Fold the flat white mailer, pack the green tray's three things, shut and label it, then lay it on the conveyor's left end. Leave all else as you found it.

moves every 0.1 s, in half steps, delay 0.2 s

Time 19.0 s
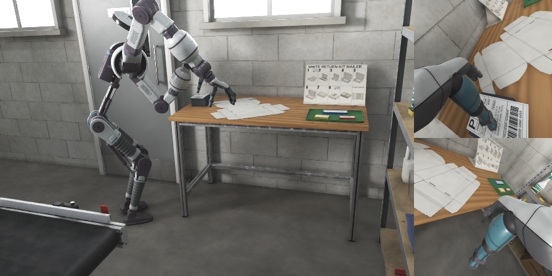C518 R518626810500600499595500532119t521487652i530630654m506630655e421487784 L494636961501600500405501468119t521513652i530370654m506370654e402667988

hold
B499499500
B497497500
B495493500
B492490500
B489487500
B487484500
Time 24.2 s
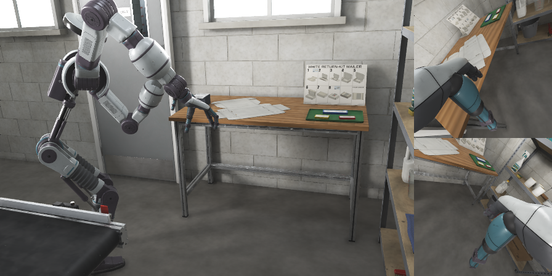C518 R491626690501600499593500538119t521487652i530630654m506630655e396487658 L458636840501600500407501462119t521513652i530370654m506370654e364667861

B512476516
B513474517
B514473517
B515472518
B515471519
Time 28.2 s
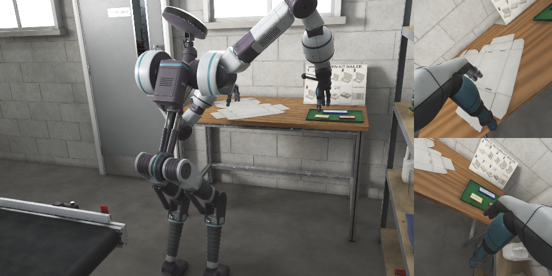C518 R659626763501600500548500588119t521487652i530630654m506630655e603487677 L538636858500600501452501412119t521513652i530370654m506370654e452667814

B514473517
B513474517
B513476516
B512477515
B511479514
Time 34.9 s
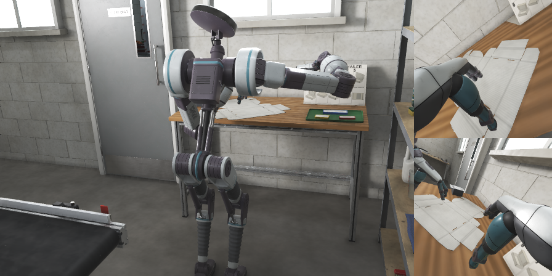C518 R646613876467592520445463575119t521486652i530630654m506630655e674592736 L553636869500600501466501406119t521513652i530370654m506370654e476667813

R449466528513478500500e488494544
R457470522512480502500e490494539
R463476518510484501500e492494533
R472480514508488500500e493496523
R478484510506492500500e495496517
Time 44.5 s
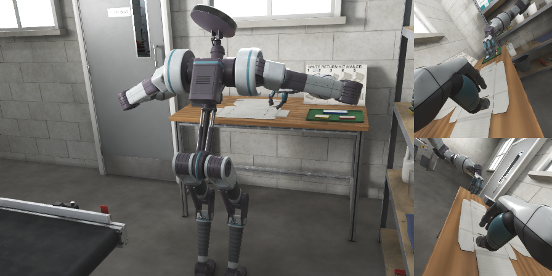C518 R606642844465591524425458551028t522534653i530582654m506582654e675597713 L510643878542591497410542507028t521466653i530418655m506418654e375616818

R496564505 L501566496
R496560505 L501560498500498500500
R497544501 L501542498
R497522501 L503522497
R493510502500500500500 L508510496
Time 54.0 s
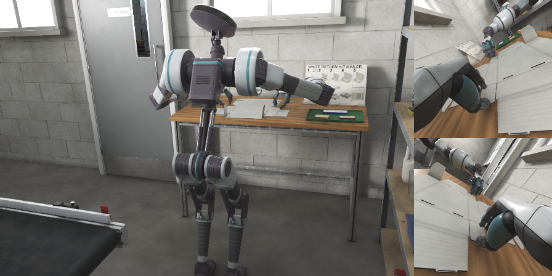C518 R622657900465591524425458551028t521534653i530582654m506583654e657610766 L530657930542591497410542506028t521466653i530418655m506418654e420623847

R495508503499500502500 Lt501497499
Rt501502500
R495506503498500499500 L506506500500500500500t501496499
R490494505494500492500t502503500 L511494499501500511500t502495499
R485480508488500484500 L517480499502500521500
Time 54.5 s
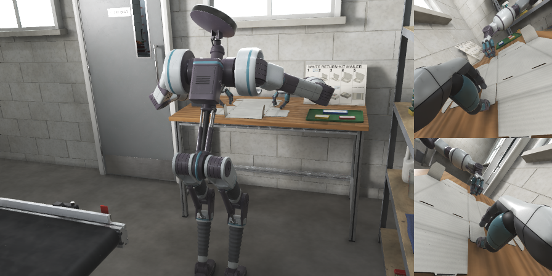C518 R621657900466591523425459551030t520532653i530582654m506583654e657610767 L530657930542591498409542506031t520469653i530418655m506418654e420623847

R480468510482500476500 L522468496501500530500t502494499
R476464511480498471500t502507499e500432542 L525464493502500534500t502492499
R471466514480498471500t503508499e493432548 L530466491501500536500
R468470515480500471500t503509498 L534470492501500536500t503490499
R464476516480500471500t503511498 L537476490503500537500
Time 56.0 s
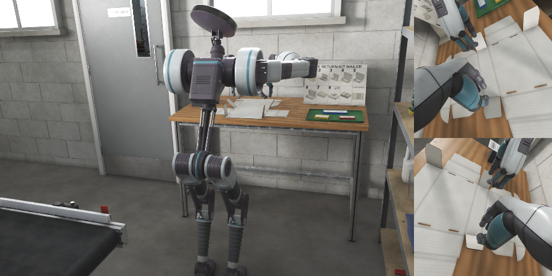C518 R604640907522596485420526554019t524543651i530582654m506583654e644577797 L548640925474596501404474507019t524457651i530418655m506418654e449593865

R541496482521500532500t497491502 L455494511497500461500t497509502
R541504482520500531500t498493501e539540437 L456506513495500461500
R541514483520500531500t499496501e532546439 L458514514495500463500
R541520483520502531500e525552441 L458520514497500463500
R541522482520502531500e518558443 L458522512497498463500t500501500
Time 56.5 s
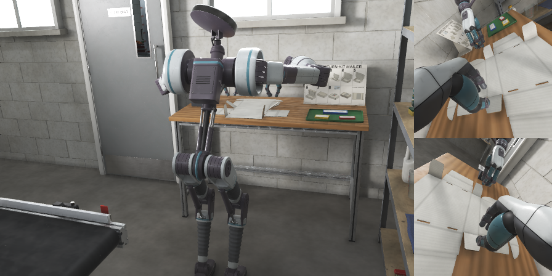C518 R614639903494600504417493555027t522535653i530582654m506583654e656587781 L538639928507600500400507507027t521465653i530418655m506418654e430603859

R539522483520500529500e511556451 L459522510496498465500
R531522487518500524500e505548464 L466522508497500470500
R519514493510500516500 L479514506499500483500
L493506502500500494500
L500500500
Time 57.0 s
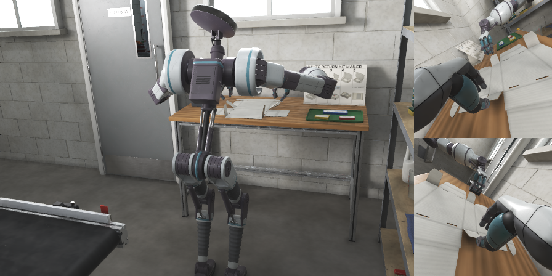C518 R622643899470593521423464552028t522533653i530582654m506583654e660601767 L529643930536593498407536506028t521466653i530418655m506418654e418616850

hold
hold
hold
R503528497506500508500 L497528501499500489500e497518491
R503552497512500516500 L497552501498500480500
R493546502513500519500 L509546497496500478500
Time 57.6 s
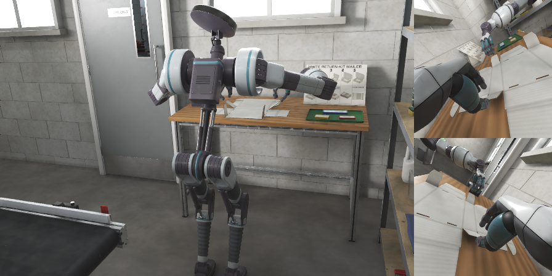C518 R623644899469593521423462552028t522533653i530582654m506583654e660602767 L529644931538593498408538506028t521466653i530418655m506418654e418617850

R474514511512500516500 L528514490498500480500
R458486514510502516500 L541486483499500483500
R447466517508502513500e493510502 L550466480500498485500
R437462520505508506500e501494503 L564464476500492494500
R427474525499514497500e505484504 L573472475499484502500
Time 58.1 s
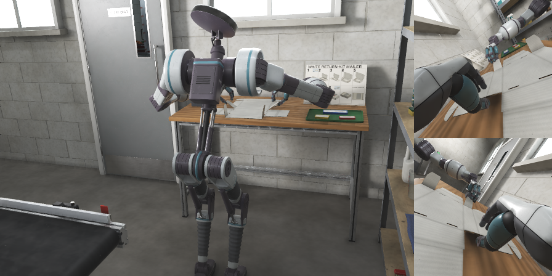C518 R617650901455584530430446547028t522533653i530582654m506583654e656613765 L535649929554584496416554505028t521466653i530418655m506418654e420626845

R428494528493522489500 L572492477500478513500
R435510526488528486500 L567512481499472516500
R445524523487532488500 L557524484499468516500e494474513
R454534519490534491500t499501499 L548534488500468515500t500499500
R466538516494530492500 L537538490499470510500
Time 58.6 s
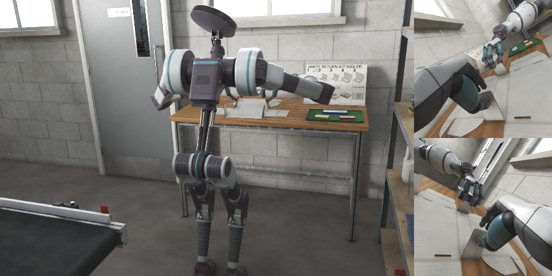C518 R599645908464587533437451560029t522533653i530582654m506583654e658608767 L553645923549587504413549491029t521467653i530418655m506418654e422625847

R474538511497522495500 L528538492501476504500
R484522505501512498500t500501500 L516524497501486503500t501499500
R496502501 L504506499
R508472496500496500500e506488495 L492474500501504498500
R516454490500490500500e509490492 L481452500501512498500
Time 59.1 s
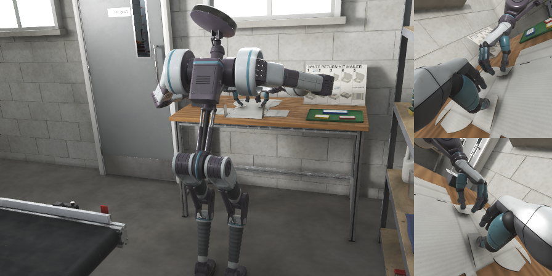C518 R591654912477591535450458576028t521534653i530582654m506583654e659599771 L562654921540591513414542471028t521466653i530418655m506418654e422622848

R525446487500484500500e509498486 L470444508500516500500
R536454484500482500500t501499500e507506485 L461452511500518500500
R550464482500480500500e505510485 L451464516500520500500
R559474479499478502500e502514486 L442474519500522500500
R566470477499476502500e502506492 L433470519497524501500
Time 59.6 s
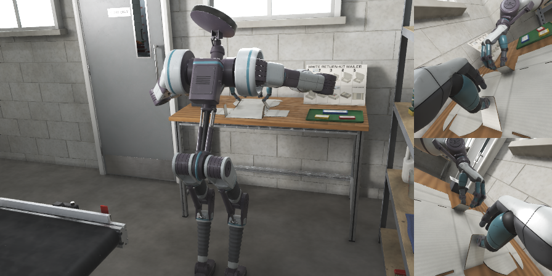C518 R596643909474591533442458570027t521535653i530582654m506583654e661597768 L556642922542590510412543480028t522466653i530418655m506418654e419618850

R568466477498476499500 L432466510497524503500
R544474487495480494500 L458468474500522506500t500501500
R516488497492484491500 L486476431500520513500
R499496504491486489500 L502482406499516516500e473474500
R496498507492488487500 L511484399499514516500e477472501
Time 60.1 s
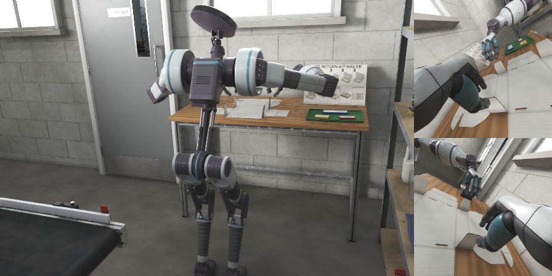C518 R612635904469591527429459557028t522534653i530582654m506583654e662598766 L541634923541591502409541499028t522466653i530418655m506418654e415614850

R492498506493488487500 L524492403501514517500e492482504
R492498506493488487500 L541500410503514516500e513488511
R494500506492488487500 L563514425505512512500e536498518
R491498508492488487500 L582522438507510511500e557504524
R491500508493488487500 L589530442509510511500e568504525
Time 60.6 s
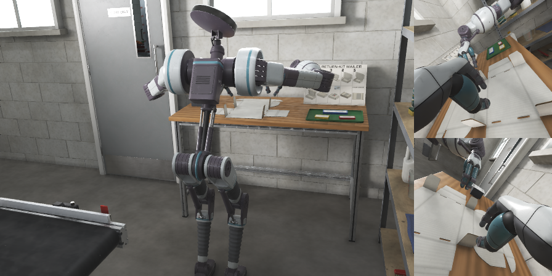C518 R611634904477596516417472549028t522534653i530582654m506583654e657591777 L547632895526597500404525513029t522467653i530418655m506418654e413609851

R491500508493488487500 L589528442512510510500
R492496506493490487500 L589526444512510510500
R492500506493490487500 L587528441512510510500
R492498506493488487500 L589526442512510508500
R492498506493488487500 L587528443512510508500
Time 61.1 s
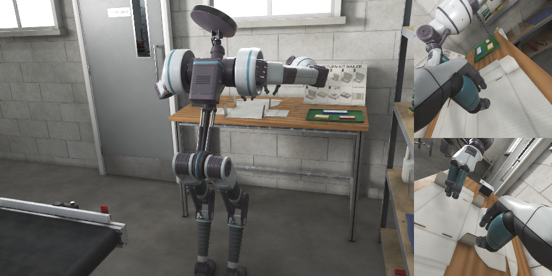C518 R609634906486599508411484542028t522534653i530582654m506583654e654588784 L568639882517598506404515523029t522467653i530418655m506418654e429610857

R492500506493490489500 L579526449512508510500e578498512
R494498505494492492500 L563520459508506507500e567494508
R495498503497494495500 L537510476505504504500
R497498501499498497500
R498500499
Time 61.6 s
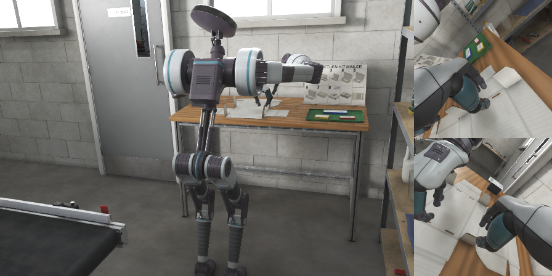C518 R607634907495600502406495533028t522534653i530582654m506583654e648584791 L590646868509599514405504531029t522467653i530418655m506418654e451611860

hold
R502506501i500499500m500499500 L500504500
R507532498t500504500i500496500m500495500 L503524499
R509560497500502500500e502522494 L503544499
R507566498i500496500m500495500 L502552501
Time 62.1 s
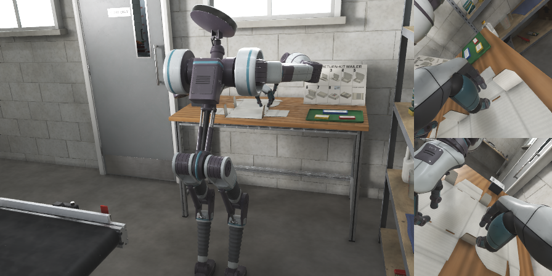C518 R607634907496600501405496532028t522534653i530582654m506582654e648583792 L591646867509598515405503532029t522467653i530418655m506418654e453611860

R504552499t500503500i500496500m500495500 L503544503
R500528500t500503500i500496500m500495500 L500530500
Ri500496500m500495500 L501518498
Rt500503500i500496500m500495500 L500510500
Rt499503500i500496500m500495500 L500512500
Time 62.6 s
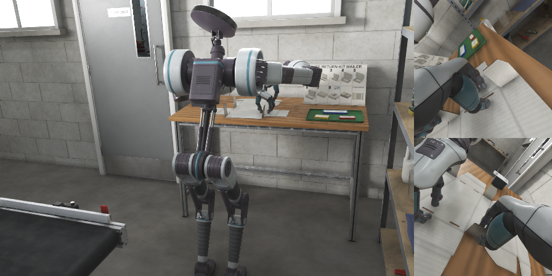C518 R609648907496600501406496533016t522539653i530576654m506574654e647589791 L592658867508599515405503532029t522467653i530418655m506418654e453617858

Rt499503500i500496500m500495500 L500516500t500499500
Rt500503500i500495500m500495500 L500518500
Rt500504500i500495500m500496500 L499520502
Ri500495500
Rt500503499i500498499m500498499 Lt501499500
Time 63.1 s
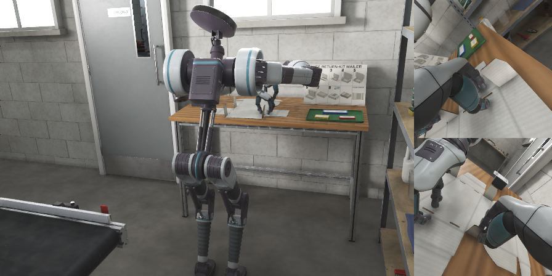C518 R608647906497600501406496533005t521543653i530570655m506567655e647589791 L592658867508598516405503532029t521467653i530418655m506418654e453617858

Rt501513495i500493496m500495497
Rt503523491i500487493m500492495 Lt502499500
Rt503525490i499485493m501491495
R503502505i499486494m501490495
hold
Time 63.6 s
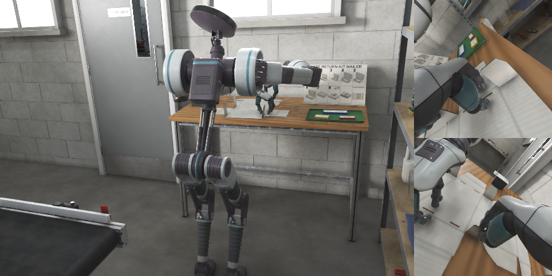C518 R608648906497600501406496533000t521546652i530565653m506565654e647589791 L592658867508598516405503532029t520467653i530418655m506418654e453617858

hold
R493496489
R484490472 Lt503498500
R479490454e533492460
R478498443e538494453
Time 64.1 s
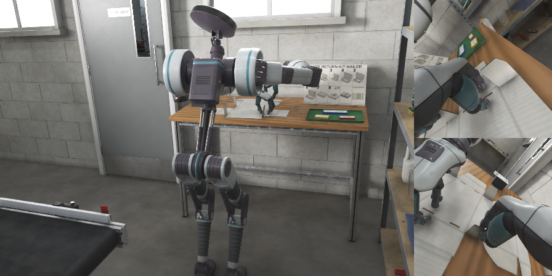C518 R608647906496600501406496533000t521547652i529565653m506565654e648589790 L592658867508598515405503532029t521467653i530418655m506418654e453617858

R478512437
R477524438
R482540444 Lt499500501
R483550453
R492540472
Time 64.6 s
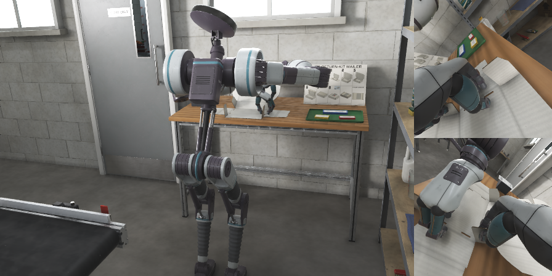C518 R602646892497600503406497533000t519547652i529565653m506564653e657589778 L592658867508598515405503532027t523465653i530418655m506418654e453617858

R501518496 L503516505t499501500i501500500
R510496520t506523491e492488518 L503500505
R515484538 L498480506t498502500
R517482541 L482462511499500497500
R511486533 L460458519496500499500t499501500i499500500e462474507
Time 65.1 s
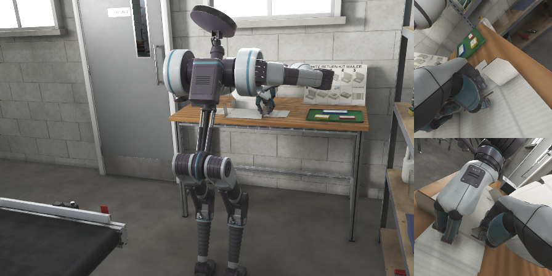C518 R600649887497600502406496533000t520547652i529565653m506565654e659590775 L592658867508599515405502532027t522465653i530418655m506418654e453617858

R505490518 L433472527494498500500e441478502
L413488536491496501500e424488495
L404500539491496503500e419494489
R500500500503500499500 L405500543491496503500e422490488
L405500543491496503500e424488487
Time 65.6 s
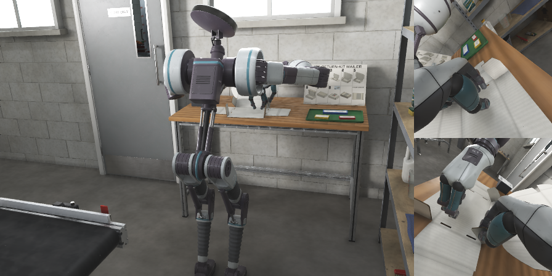C518 R603646894496600500406496533000t521547652i529564653m506565654e655589781 L578651872508599512405504530029t521467653i530418655m506418654e441612858

L403498541491496503500e428488484
L403498541491496503500e430488482
L403498541492496504500e435486482
L403502541492496504500e437486480
L407504542493496502500e441486480
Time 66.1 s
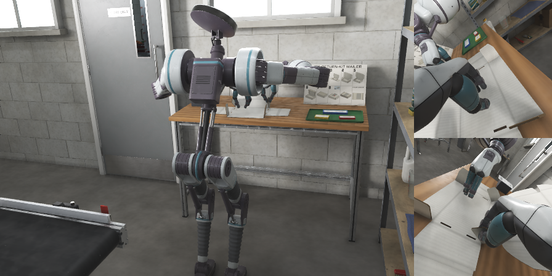C518 R603646894496600501406496533000t521547652i529564653m506565654e656588780 L552650883506600504404504526029t521467653i530418655m506418654e420609854

L407512542495498503500
L413522538
L434530530
L461534517
L483534507
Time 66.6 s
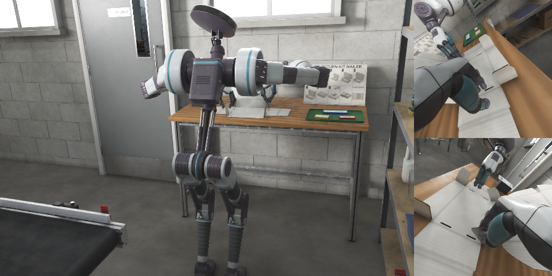C518 R603646894496600501406496533000t521547652i529564653m506565654e656589780 L526652894504600499403504524029t521467653i530418655m506418654e404607847

L497528503
L502516501
Rt506523491i500487495m501489494
hold
hold
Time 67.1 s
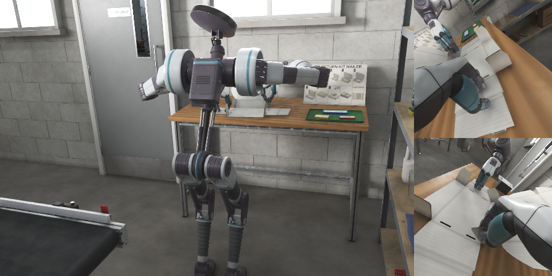C518 R603646894496600501406496533000t521547652i529564653m506565654e656589781 L521659896503600499403503524029t521466653i530418655m506418654e402609845

R490472505497500489500
R476444509495500477500
R460422515491500468500
R452420519490500465500e464418560 Lt500499500
R445420521488500465500e452414567
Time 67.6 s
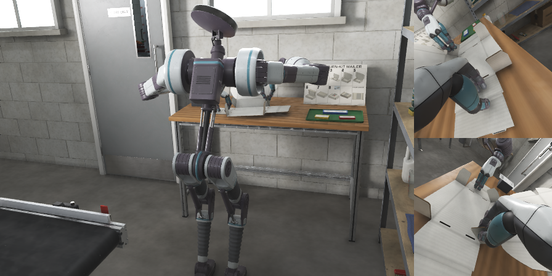C518 R601640895504600499406504533000t522547652i531564653m506565654e654584784 L521659896502600500403503524029t521467653i530418655m506418654e402608846

R441424521488500465500e441418569
R434428523489500463500
R429434526489498463500
R424440529488498465500
R421448530490500465500e394440572
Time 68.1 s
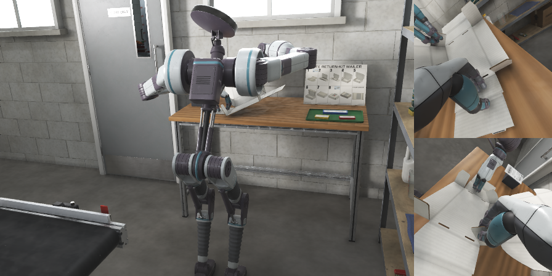C518 R588619899536592488413538531000t522547652i531564654m506564654e640562801 L521659896503600499403503524029t521467653i530418655m506418654e402609846

R422458528492500466500e389444566
R434468523492498472500e399460554
R479492508499498491500e470490516
R530516491505498512500e548514475
R570538478510500528500e598540449
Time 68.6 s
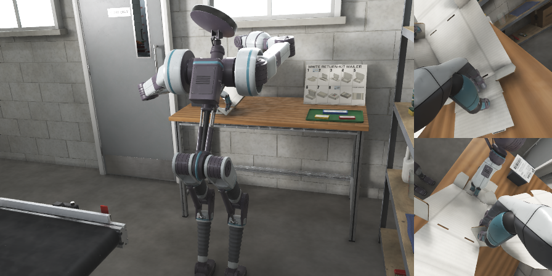C518 R569605905562576479429565526000t522547652i531565654m506564654e613548819 L521659896503600499403503524028t521466653i530418655m506418654e402608845

R584548474512500535500e613552433 Lt500502501
R579556475512498535500e607560427 Lt500501501e498498499
R570562476512498535500e594568427
R565566479512500535500e582572427 L500504500
R565574480512500535500e571576428 L502494501
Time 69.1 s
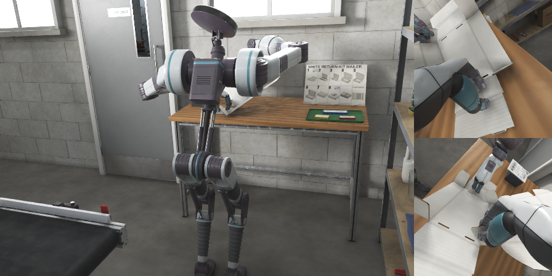C518 R584615900543589486416546530000t522547652i531565654m506564654e634558806 L521659896502600500403502524029t521467653i530418655m506418654e402608846

R560578481514500536500e562578429 L506466502
R552582481514500536500e550578434 L508436500
R543578484513500533500 L510418495
R533570487510500528500 L512418487498502499500
R521550492507500517500 L523430465498508499500
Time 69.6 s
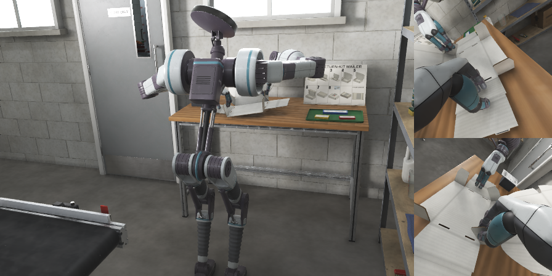C518 R599635896512599497406512533000t522547652i531565654m506564654e653578787 L522652896503600500403503524028t521466654i530418655m506418654e402605847

R509522499504500508500 L531442443500512500500
L523466419500510500500e497484503
L510484407
R498500499 L502494413498502499500
L501500431
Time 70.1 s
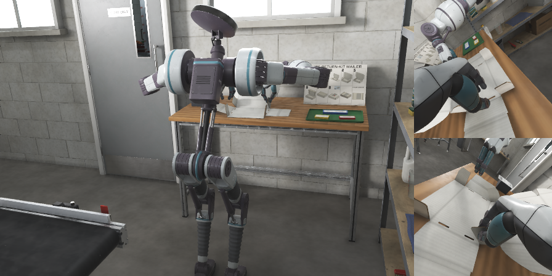C518 R603646894496600501406496533000t522547652i531564654m506564654e656589780 L528634884503600500405503530028t521466654i530418655m506418654e403600849

L501502463
hold
L500502500
hold
hold
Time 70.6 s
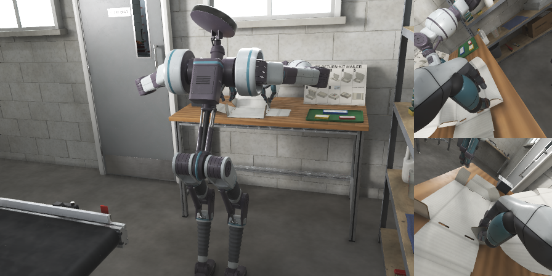C518 R603646894497600501406497533000t522547652i531564654m506564654e656589780 L528634869504600499405504531028t521466654i530418655m506418654e399600847

hold
R501500498
R499498497
hold
hold
hold
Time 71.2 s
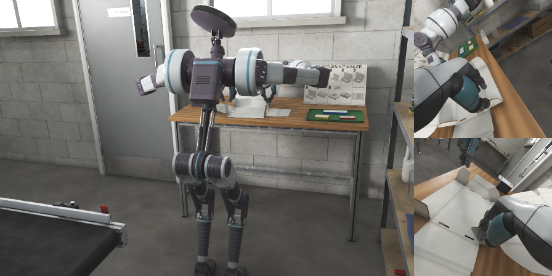C518 R603646894497600501406497533000t522547652i531565654m506564654e656589780 L528634869504600499405504531028t521466654i530418655m506418654e399600847

L494526500t500495499i500503500m500503500
L487552500500502500500t500493499i500505500m500504500
L490562499i500505500m500504500
R500500500 L496556499t500496500i500505500m500505500e496512492
L500536500t500497500i500505500m500505500e499504497
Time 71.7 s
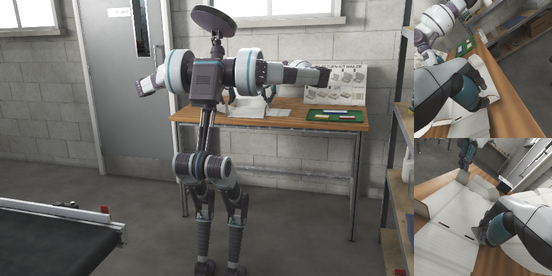C518 R603646894497600501406497533000t522547652i531565654m506564654e656589780 L527641869504600499405504532020t521461653i530421655m506421654e397603845

L502514501t500497500i500505500m500505500e501504498
Lt500497500i500505500m500505500
Lt500496500i500505500m500505500
Li500506500m500505500
Lt500496500i500506500m500505500
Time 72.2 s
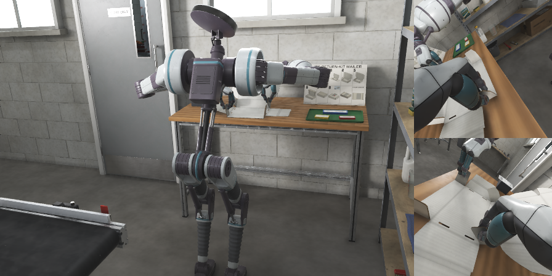C518 R603646894497600501406497533000t522547652i531564654m506564654e656589780 L527647869504600499405504532008t522457653i530429655m506428654e397605844

Lt500496500m500505500
Lt500496499i500504499m500501500
Lt501486495i500510496m500503498
R499500502500500500500t502513496i499492497m500494497 Lt503476490i499516493m501506496
R501500504t500501500i500499500m500499500 Lt503474489i499517492m501508496
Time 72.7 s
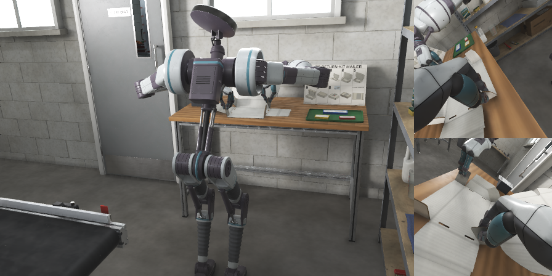C518 R603646894497600501406497533000t522547652i531565654m506564654e656589780 L527647869504600499405504532000t522454654i530434655m506433655e397605844

R503500505t500499500i500501500m500501500 Lt503473489i499519492m501509496
R504500508 Lt503474490
R504500508t500500499i500501499m500501499
R502500507i500501500m500502500 Lm500510495
R501496509t500497499i500505500m500505500
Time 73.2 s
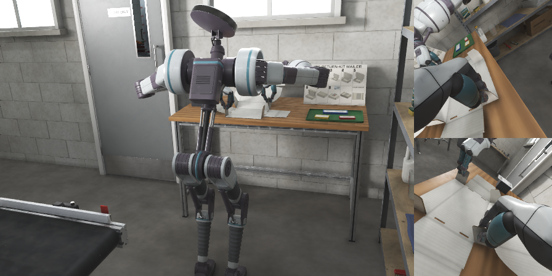C518 R603646895497600501406497533001t522544653i531566654m506565654e655589781 L527647869504600499405504532000t522451653i530435655m507433655e397605844

R501490509t500491500i500512500m500512500
R498470506t500487501i499514500m500514500
R493442502t500487502i499514501m500515501e504466508
R473436498497498501500t500488501i499512501m500513501
R440456492493498502500t500489500i500511500m500512500
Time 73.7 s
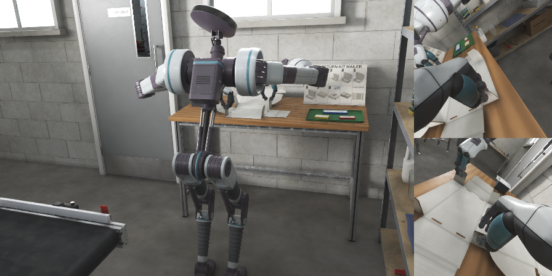C518 R603641897497600501406496533024t522534652i531579654m506578654e654588783 L527647869504600499405504532000t522451653i530435655m506433655e397605844

R414488492491500503500i500509500m500509500
R406510500491500503500t500496500e473506533
R408530507491500503500t499500500e467510540
R413548517491500501500t500501500e458518546
R418562520491500501500e452530546
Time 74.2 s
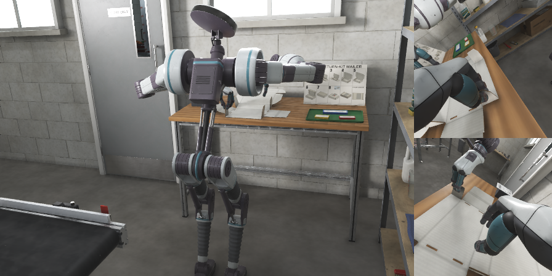C518 R584635896495600495406497533051t522522653i530593654m506593654e651584788 L527647869504600499405504532000t522451653i530435655m506433655e397605844

R421564524493500502500e448532545
R437566520496500501500e456532534
R463566511e471530520
R484558505500500500500
R497540501
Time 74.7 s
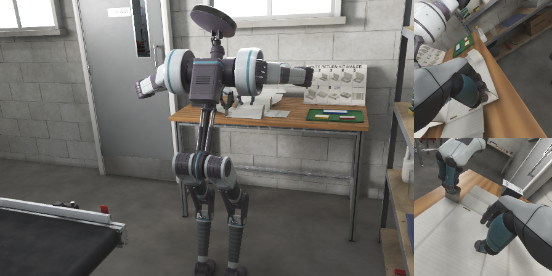C518 R564652900494599487406499533050t521523653i530593654m506593654e638591800 L527647869504600499405504532000t522451653i530435655m506433655e397605844

R498528499
R500520500 L501500503
R503524499 L508496509
R503526499 L520490523
R503528499 L529488541
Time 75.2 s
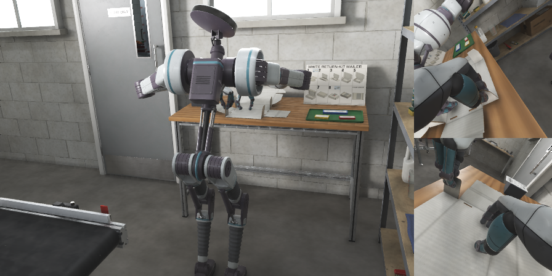C518 R563659901494599488406498533049t521522653i530593654m506592653e635596801 L527647869504600499405504532000t522451653i530435655m506433655e397605844

Rt500501501m499502502 L530494558
Rt500502500i500499500m500502501 L527504567
Rt502506500i500497500m500500501 L527518569t503475489m500512493
R503528499t502508499i499495499m501499500 L524534564e537508516
L520548557
